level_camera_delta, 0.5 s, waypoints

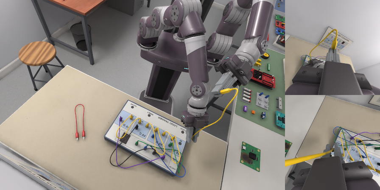R 285 629 217, 7 81 -58, -99 0 -12, 14. L 285 379 283, -64 25 -72, -75 -41 52, 3. Base. Camera 806, 10 83 55, 99 -12 0

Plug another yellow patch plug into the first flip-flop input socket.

R498513506501501500486 L499511498500500500497 B500500500
